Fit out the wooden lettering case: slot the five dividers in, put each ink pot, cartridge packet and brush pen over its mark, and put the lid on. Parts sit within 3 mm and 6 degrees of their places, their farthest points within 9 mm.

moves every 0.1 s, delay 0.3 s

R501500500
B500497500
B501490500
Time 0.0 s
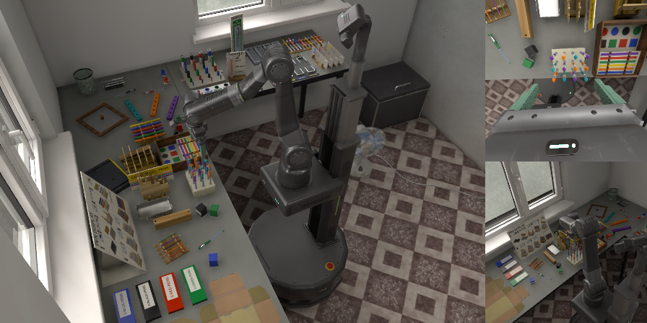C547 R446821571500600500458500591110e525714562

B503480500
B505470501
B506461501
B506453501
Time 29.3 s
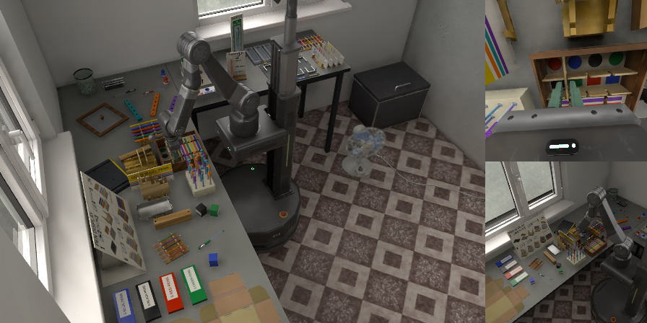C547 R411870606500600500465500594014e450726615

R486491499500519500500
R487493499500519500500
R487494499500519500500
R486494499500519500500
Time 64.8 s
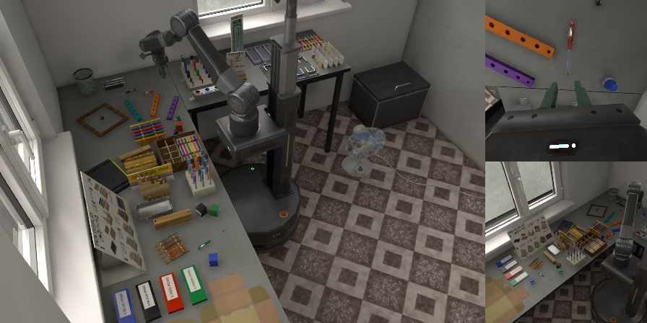C547 R379860761500600500453501588033e428751701

R493507549501505501500
R494512535501504501500
R497514520501503500500
R498511508
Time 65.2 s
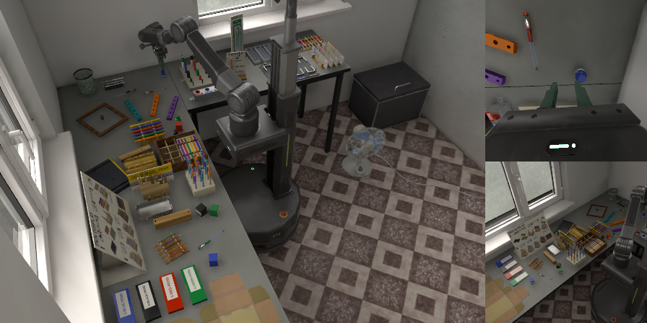C547 R375862784500600499461501592033e425768714

R500507502
hold
hold
hold
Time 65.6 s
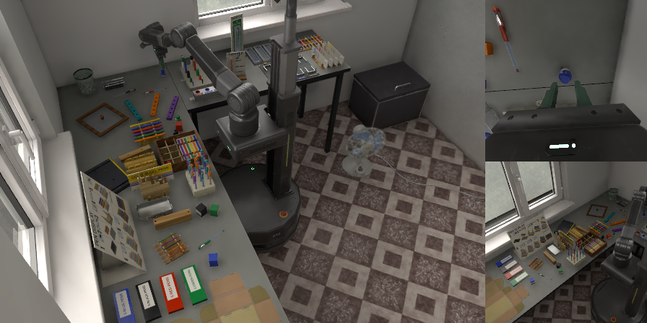C547 R374867790500600500464500593033e423775718

hold
hold
hold
R501499498
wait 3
R501504499
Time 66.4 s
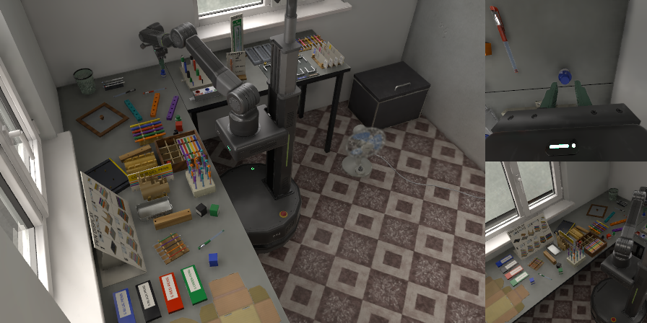C547 R374867789500600500463500593033e424775718

R501509498
R500513497
R500513498
R500510499
R501506499
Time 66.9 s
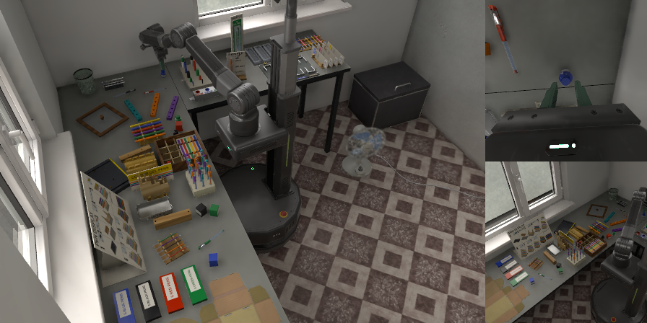C547 R374870789500600500463500593033e423776718

hold
hold
hold
R500499500500500500493
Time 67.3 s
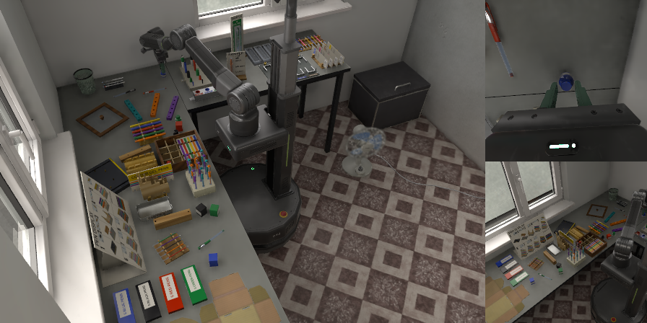C547 R374874788500600500463500593033e422778718

hold
hold
R501499499
R501499499500500501493
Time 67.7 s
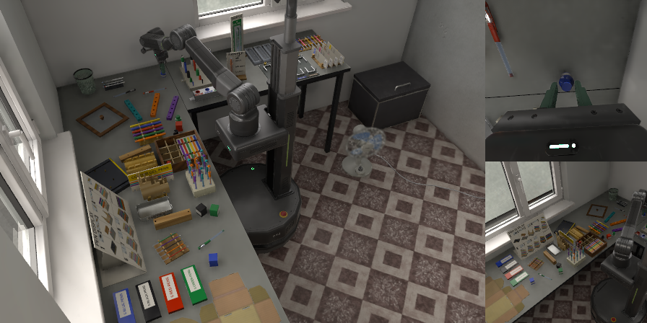C547 R374874789500600500463500593033e422778718

hold
R501499499500500500493
hold
hold
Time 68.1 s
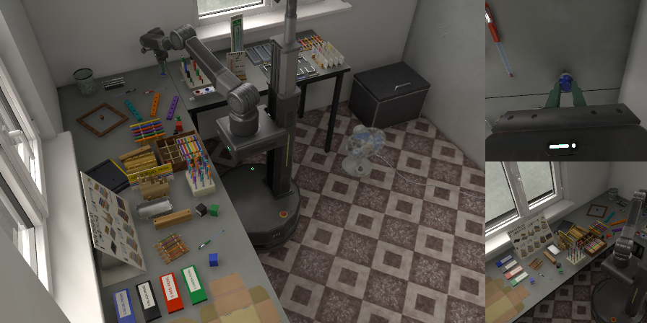C547 R374874789500600500463500593020e423778718

hold
R501490500
R501479499
R501466494
R503460486
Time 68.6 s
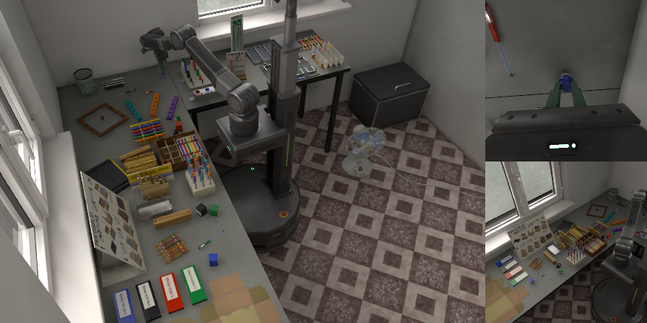C547 R374874788500600500463500593020e423777718

R505464470
R507474455
R508485447
R509491446
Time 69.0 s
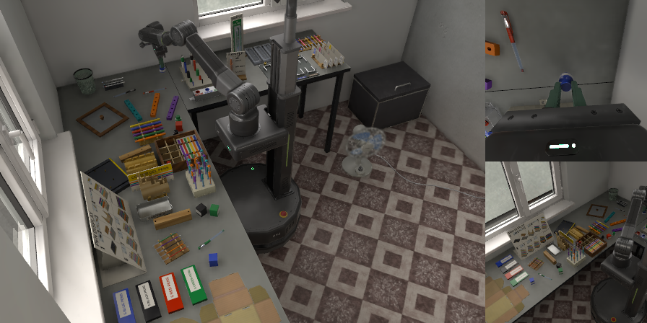C547 R375860785500600500464500593020e426764712

R509496445
R509497445
R509498445
R510497445
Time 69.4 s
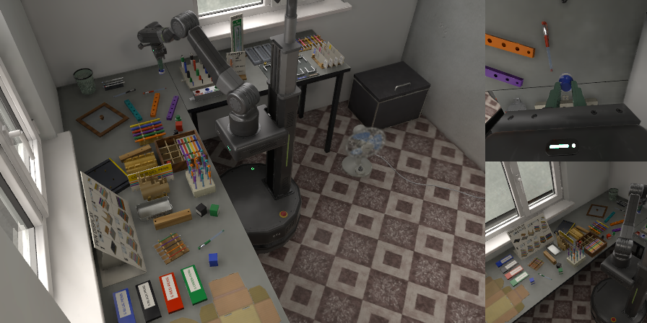C547 R378854762500600500463499593020e430748698

R510497444
R509498444
R509498445
R509498445
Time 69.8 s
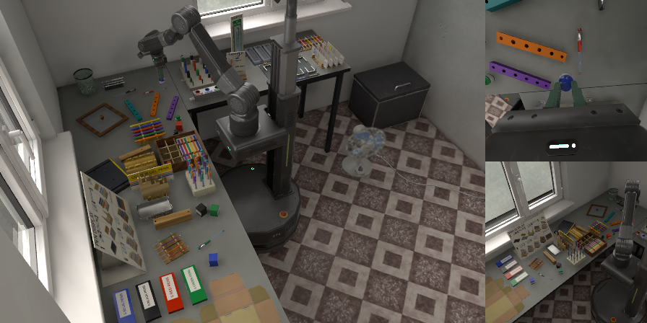C547 R381853739500600500464500593020e434737685

R509498445
R509498445
R509497445
R509497445
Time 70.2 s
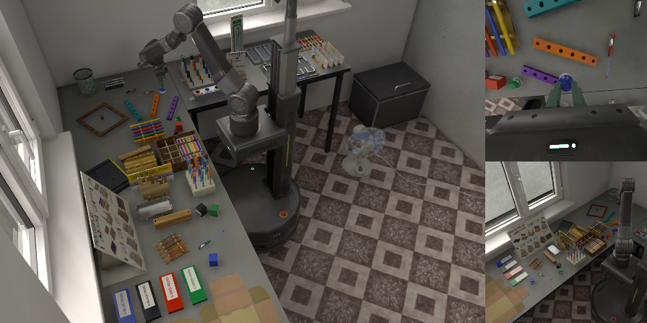C547 R385853715500600501463499593020e439729672

R509498445
R510498445
R510498445
R509498445
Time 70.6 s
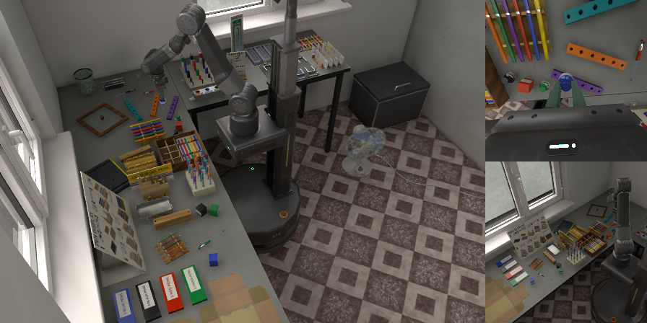C547 R388852691500600501464499593020e444724660

R509498445
R509498445
R509498445
R509498445
